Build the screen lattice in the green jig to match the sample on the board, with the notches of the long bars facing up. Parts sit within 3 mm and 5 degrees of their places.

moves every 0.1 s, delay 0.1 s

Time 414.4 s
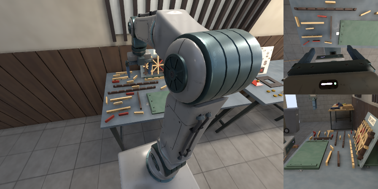C547 R496583366499600500596501529110e523521282

hold
B505500506
B518500520
B534501538
R498501502 B545502550
R498501501 B546502550
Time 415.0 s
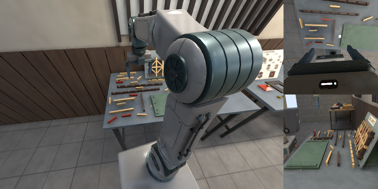C547 R496584365499600500596501529110e524521280

B536501538
B518500519
hold
R502498498
hold
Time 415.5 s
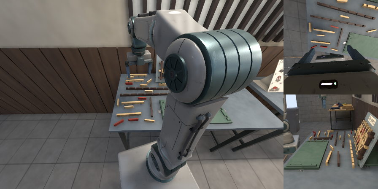C547 R496583366499600500596501529110e523521283

hold
hold
hold
hold
R502504504500495500500
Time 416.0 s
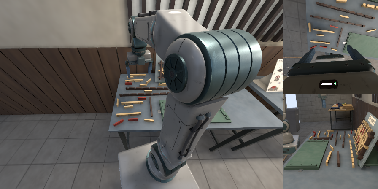C547 R496583366499600500596501529110e523521282

R504510508500490500460
R507519515500485500460
R510526521500482500460
R512532525500480500460
R513534527500480500460
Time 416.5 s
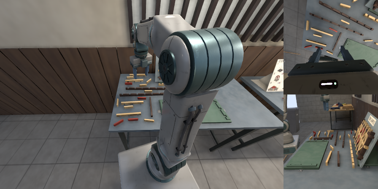C547 R499593374499600500585501552036e521522290

R513535528500480500488
R513534528500480500500
R513535528500480500500
R513535527501480500500
R513539527501479500500
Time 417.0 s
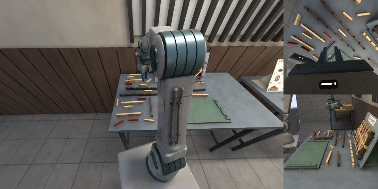C547 R506611388499600499563501578024e518527305

R513544528501479500500
R513548528500480500500
R513548528500480500500
R513540527501480500500
R513532527501480500500
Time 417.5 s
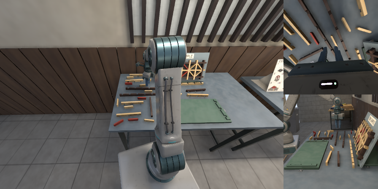C547 R513634403499600500528501596024e518536324

R512523524501480500500
R509518520501481500500
R506513515501484500500
R504509509500488500500
R502505504
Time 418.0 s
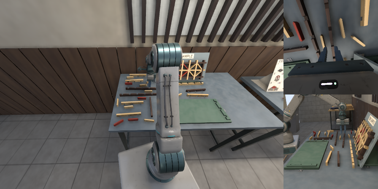C547 R517642411499600500501500600024e521543333

R501502501500498500500
hold
hold
R501509500
R501518501
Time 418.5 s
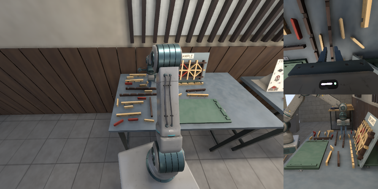C547 R517643411499600500500500600024e522543334

R501525500
R500524500
R500518499
R500513500
hold
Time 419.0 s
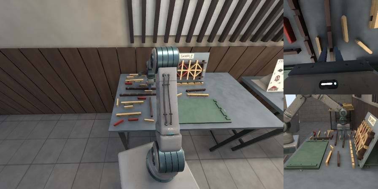C547 R517654411500600500501500600024e522547338

R500502500
hold
R500500500501500500476
hold
hold
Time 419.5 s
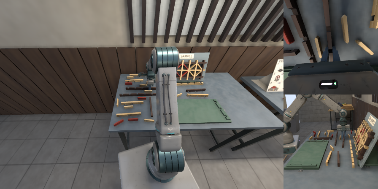C547 R517654411500600501501499600012e522547338

hold
R500494500
R500484500
R501473500
R502467499
R509469496
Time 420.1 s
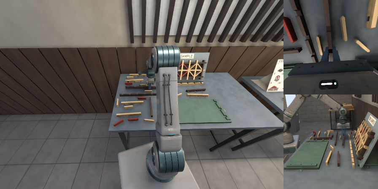C547 R517647411500600501501499600012e522543335

R519477490
R532487483
R542494476
R548498473
R551500472499499500500
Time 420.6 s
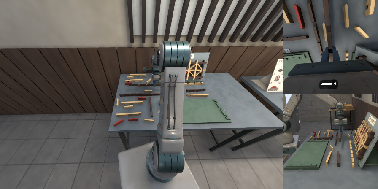C547 R533639402499600501501499600012e529537326

R551500471
R551500471
R551500471
R551500472e513494486
R551500472500499500500
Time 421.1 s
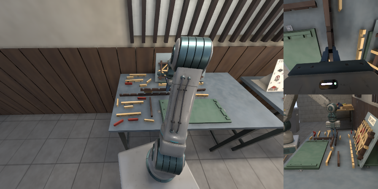C547 R559639388499600500500500600012e538533318

R550500472
R551500471
R551500471
R547501473
R541502477
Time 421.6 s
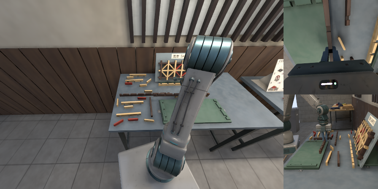C547 R584639374499600501499499600012e546531312

R530504483500499500500
R520506489
R510506494
R505504498
hold
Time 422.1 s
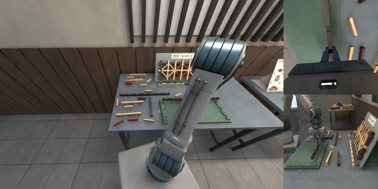C547 R593641369499600501498499600012e550532312

hold
hold
R500506500
R500512500
R500516500
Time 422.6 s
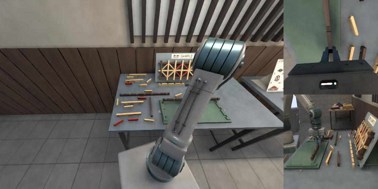C547 R594644369499600501498499600012e551533313

R500514501
R500511500
R500507501
R501504501
R501503502
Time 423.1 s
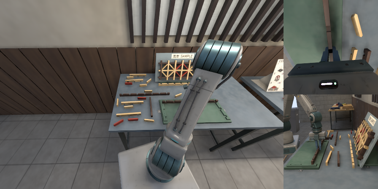C547 R594649370499600501498499600012e552535316

R500502502
R497501501
R497501499
R498501497
R500501497
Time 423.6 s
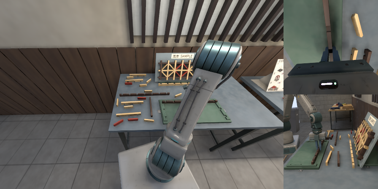C547 R594649369499600501498499600012e552535315

R502501497
R501503499
R500503500
R499503500
hold
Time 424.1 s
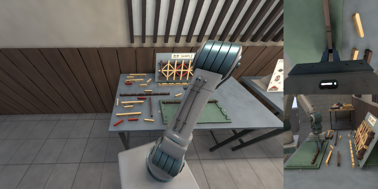C547 R594650369500600501498499600012e552535316

hold
R499501500500500501513
hold
hold
hold
R500498500
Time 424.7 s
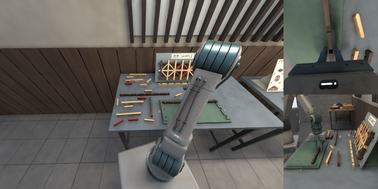C547 R594650369499600501498499600025e553535316

R500489500
R499479500
R494472501
R486472504
R471481509
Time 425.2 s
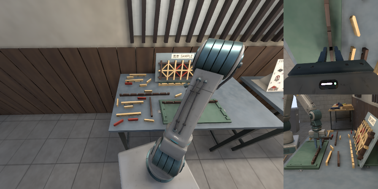C547 R591641370499600501498499600025e549532312

R458492512
R449500514
R447501514
R446500515
R446500515500499500500
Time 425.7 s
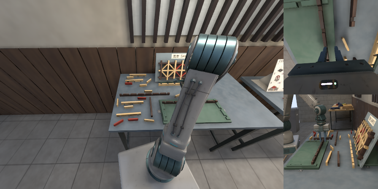C547 R570639376499600501498499600025e540529310

R446500515
R446500515
R445500515
R446500515
R445500515
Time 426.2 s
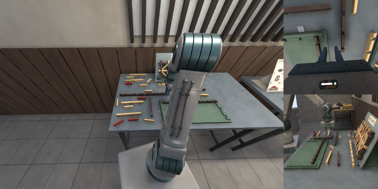C547 R540639384500600500497500600025e531529313

R446500515
R446500515
R447500515
R453502513
R461505511
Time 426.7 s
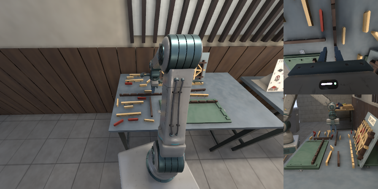C547 R516639390499600500497500600025e523532318

R473507507
R482508504
R492505502
hold
hold
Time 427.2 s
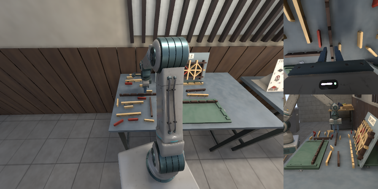C547 R506642393499600500497500600025e520534321

hold
R500500500
R500506500
R500515500
R500523499e494507511
R500526499
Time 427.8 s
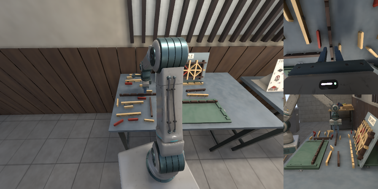C547 R506647393499600500497500600025e519536324

R500522499
R501517500
R501509501
R500504500
hold
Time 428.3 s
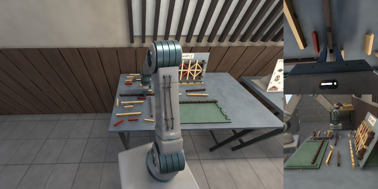C547 R506654393499600500497500600025e518538327

hold
R500500500500499500476
hold
R500500500
hold
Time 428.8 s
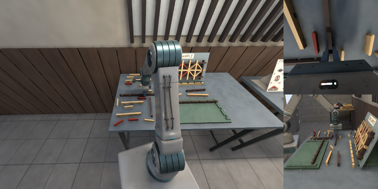C547 R506654393499600500496500600012e518538327

R500494500
R500484500
R501473500
R502467500
R509469495
R520477488
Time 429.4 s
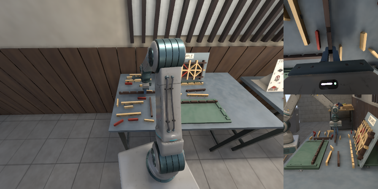C547 R507642392499600501496499600012e520534321

R533486479500501499500
R543494473
R549498469
R552500467
R552500467
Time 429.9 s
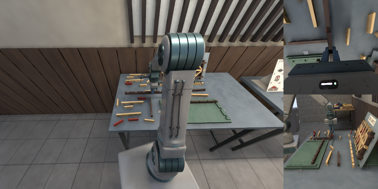C547 R528639379500600501497499600012e527528309

R552500466499500500500
R552500467
R552500467
R551500467
R551500467
